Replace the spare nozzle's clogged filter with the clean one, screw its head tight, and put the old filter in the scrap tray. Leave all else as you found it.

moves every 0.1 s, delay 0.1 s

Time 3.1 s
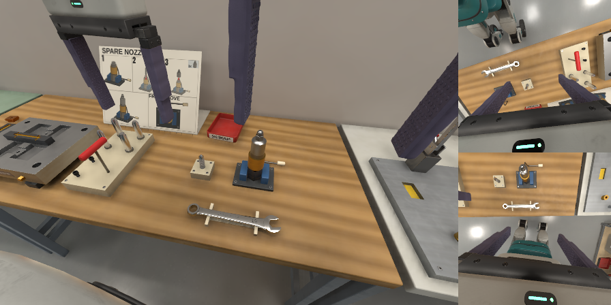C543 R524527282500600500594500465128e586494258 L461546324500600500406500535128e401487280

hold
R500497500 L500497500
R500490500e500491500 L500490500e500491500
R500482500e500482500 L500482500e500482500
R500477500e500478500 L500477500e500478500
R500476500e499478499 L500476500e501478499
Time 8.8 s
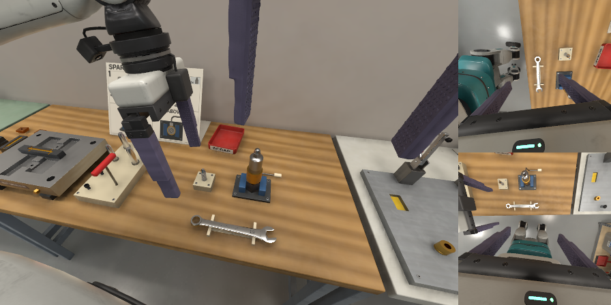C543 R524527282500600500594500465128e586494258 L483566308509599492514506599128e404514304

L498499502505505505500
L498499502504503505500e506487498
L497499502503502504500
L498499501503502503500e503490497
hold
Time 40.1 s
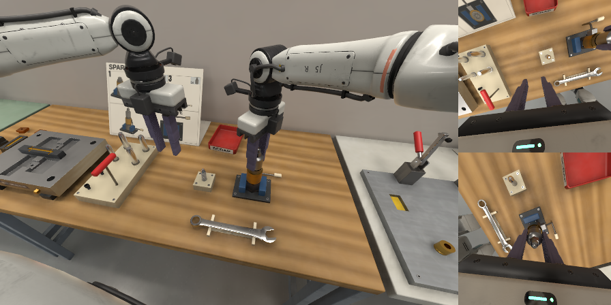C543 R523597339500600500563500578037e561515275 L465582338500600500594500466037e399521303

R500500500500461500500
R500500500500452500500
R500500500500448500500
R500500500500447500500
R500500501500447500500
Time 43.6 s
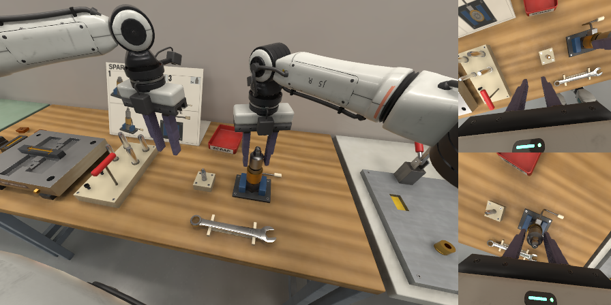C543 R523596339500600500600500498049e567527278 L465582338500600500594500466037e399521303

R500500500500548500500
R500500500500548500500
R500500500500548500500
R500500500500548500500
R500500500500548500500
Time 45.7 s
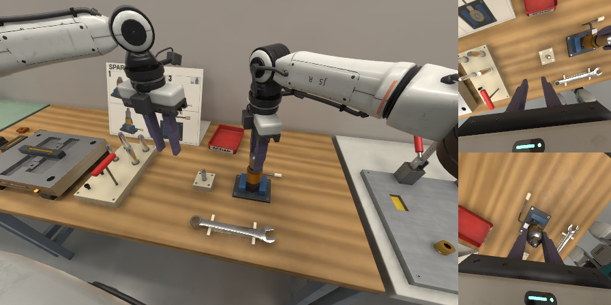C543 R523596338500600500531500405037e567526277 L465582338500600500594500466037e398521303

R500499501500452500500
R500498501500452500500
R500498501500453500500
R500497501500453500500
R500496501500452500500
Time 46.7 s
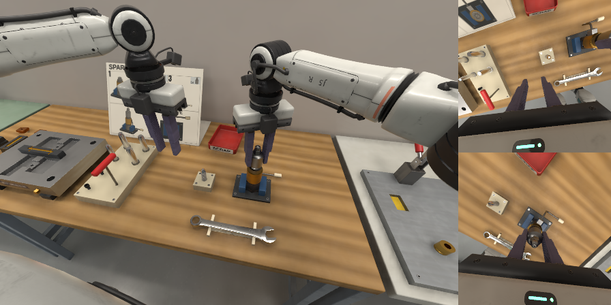C543 R524595338500600500596500528037e567528278 L465582338500600500594500466037e398521303

hold
hold
R499490500
R500480500
R501472500
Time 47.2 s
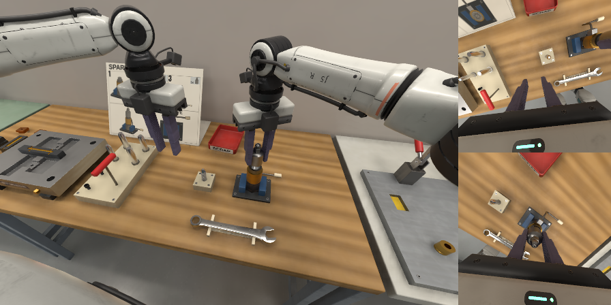C543 R523591338500600500596500528037e567526277 L465582338500600500594500466037e399521302

R504469498
R514474493500501500500
R528482488500502500500e531485491 L502500500
R539491483499503500500 L511500500
R546497480499504500500 L522499500
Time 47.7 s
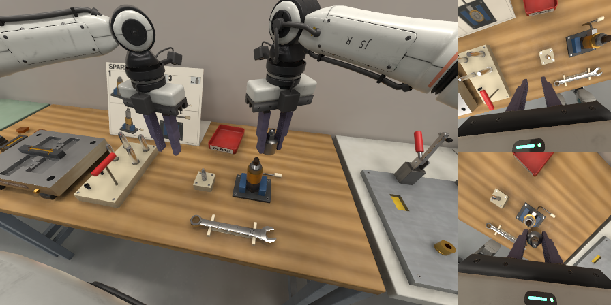C543 R535579334500600501597500526037e579518273 L467582338500600500594499466037e400521303

R548499479499504500500 L534499501
R548499479499503500500 L544500501e536489519
R547499479499503500500 L548500501e542488519
R547499479499504500500 L550500501e543491517
R546499480499504500500 L550500501501500500500e544494514
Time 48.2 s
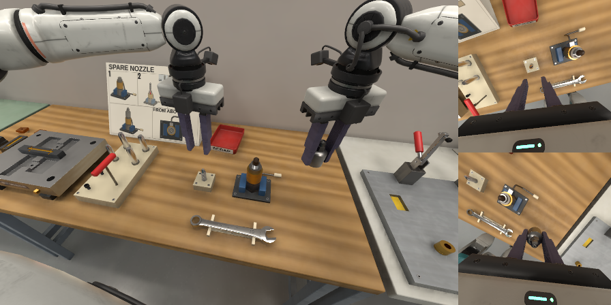C543 R561579322500600500598500519037e604518261 L490582338500600499594500466037e420516313

R544498481500503500500 L551500501e547496512
R536498485500502500500 L551499500e546497509
R525498489499502499500 L550499500e546498506
R512500494499501499500 L544503501e542501503
L536508502e535504501
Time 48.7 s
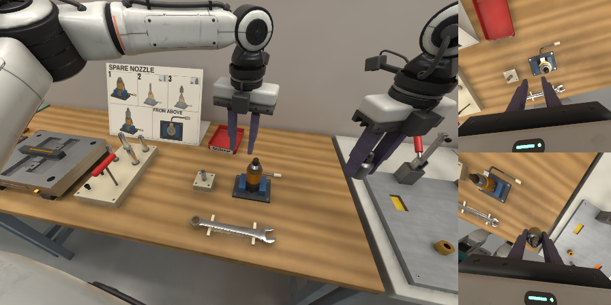C543 R577579315500600500599500515037e615519250 L517583338499600500594501466037e446515317

R500499500 L522517501e520508502
L509524500e507511503
L502524501e500511503
L500519500e499510503
L500511500e498504501
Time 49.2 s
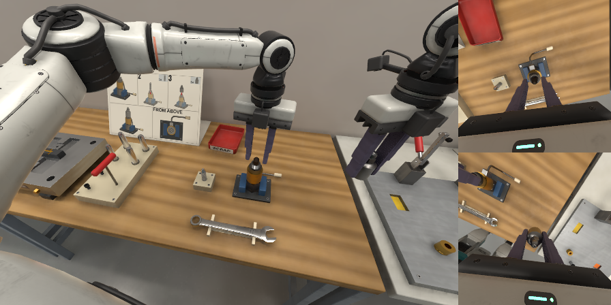C543 R578579315500600500599500515037e615519250 L524593338499600500594500466037e452520318

L500504500
hold
hold
hold
L500500500500500500464
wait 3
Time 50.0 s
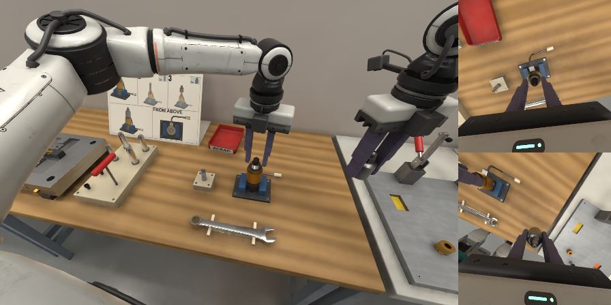C543 R577579315500600500599500515037e615519250 L524594339500600500594500466027e452520318

hold
hold
L500498500
L499490500
L500480500
L500472500
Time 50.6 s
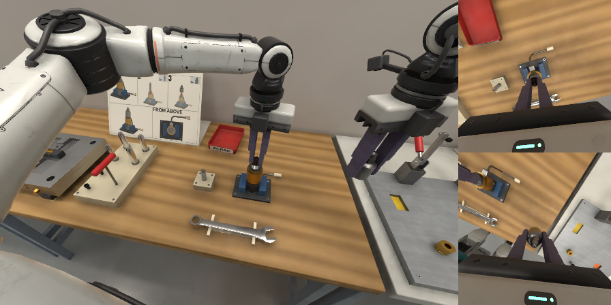C543 R577579315500600500599500515037e615519250 L524591338500600500594500466015e451518318

L499467500
L498467503502500499500e498483495
L495472510505500498500
L488488525512500496500
L481505540519500493500
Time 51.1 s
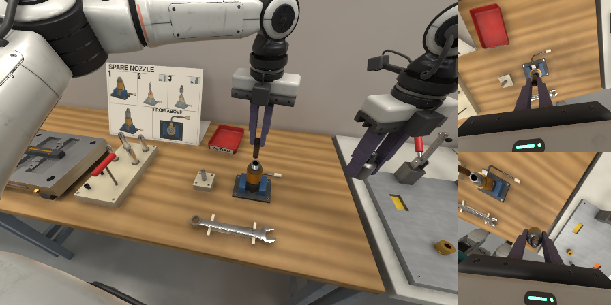C543 R577579315500600500599500515037e615519250 L522576342502600506594500466015e447512316

L476513548523500492500
L475514549525500492500e457507497
L476514548525500491500e459509495
L477513548525500491500
L477515547524500491500
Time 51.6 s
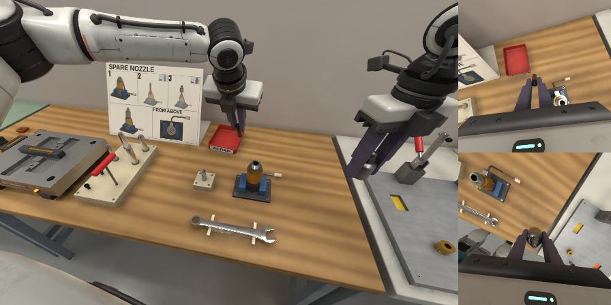C543 R577579315500600500599500515037e615519250 L509583368517586549594500467015e424517315

L478518545523500492500
L482526541519500493500
L488533536515500495500
L494540530511500497500
L498544523506500498500
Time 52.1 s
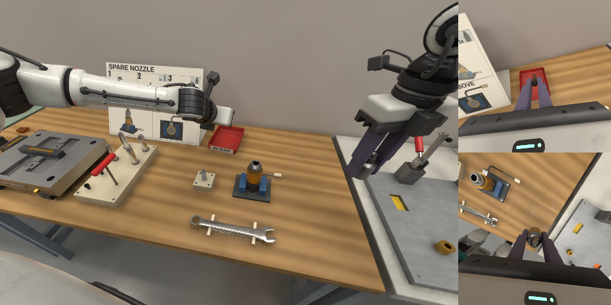C543 R578579315500600500599500515037e615519250 L500597391527561575594500466015e416533315

L501539515503500499500
L502531509
L502523505
L501517502
L500509500
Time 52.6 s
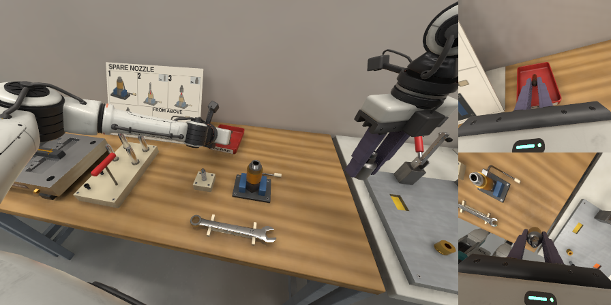C543 R577579315500600500599500515037e615519250 L501614397528557577594500466015e421543317

hold
hold
L500500500500500500521
hold
hold
hold
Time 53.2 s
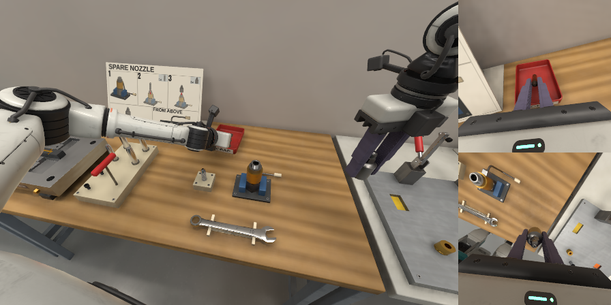C543 R577579315500600500599500515037e615519250 L501616397528557577594500466036e421544317

L500498499
L499491497
L497481494
L495470488498500500500
L494463482495500501500e487469494
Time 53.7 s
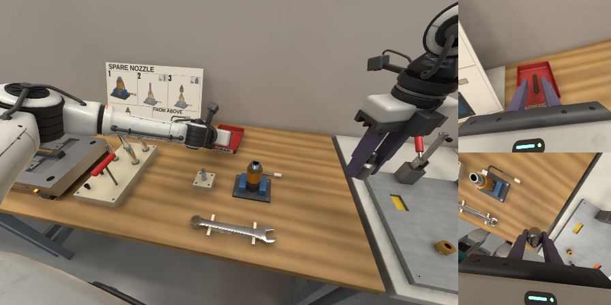C543 R577579315500600500599500515037e615519250 L500610395528558577594500466036e417539316

L490467471489499504500e487463492
L487475459481499507500e490464491
L484486450474500510500
L483495445469500511500
L483498441467500511500
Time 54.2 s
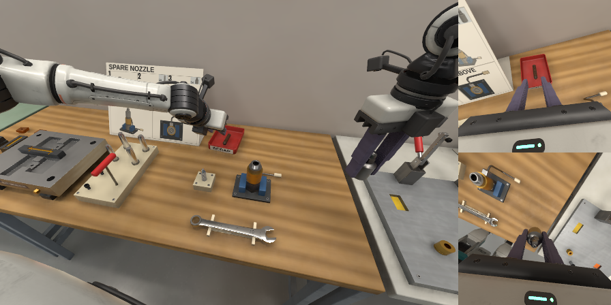C543 R577579315500600500599500515037e615519250 L493597375519581555594500467036e412522311

L484498440467501511500
L484505442468501511500
L485514449472500510500e513500506
L491525468482500507500e512506507
L496532487492500503500e507511506
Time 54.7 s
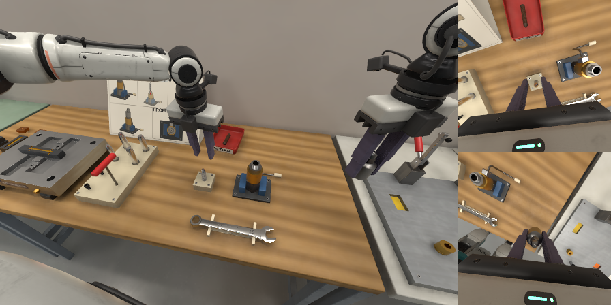C543 R577579315500600500599500515037e615519250 L484600346502600504594500466036e416520313

L499530496
L500521500
L500511500
L500504500
hold
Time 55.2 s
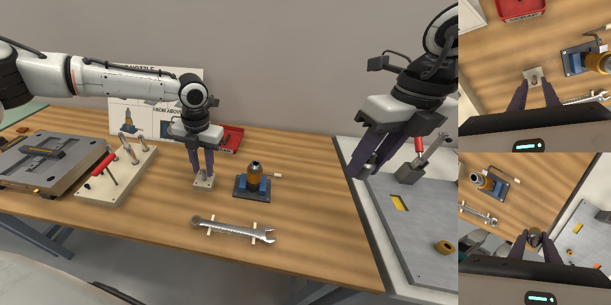C543 R577579315500600500599500515037e615519250 L484612344500600500594500466036e418524314

hold
L500500500500500500464
hold
hold
hold
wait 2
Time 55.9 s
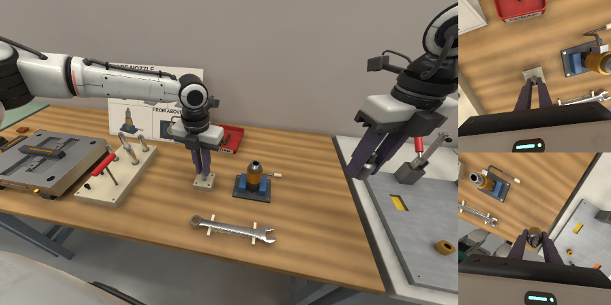C543 R577579315500600500599500515037e615519250 L484612344500600500594500466015e418525314

L499499500
L499491500
L500482500
L500474500
L501468499e500485496
L501460499e501482495
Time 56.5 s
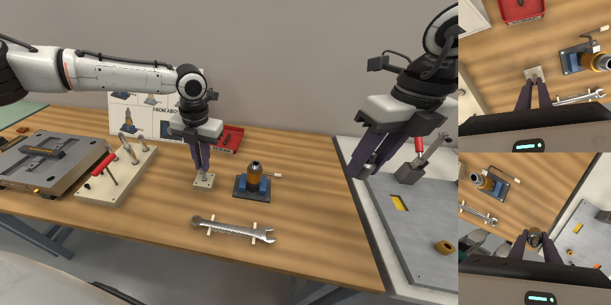C543 R577579315500600500599500515037e615519250 L484605344500600500594500466015e417522313

L503453499e503481495
L513453498e511481498
L524458497e522481502
L537470495e533484505
L547483494e541489507
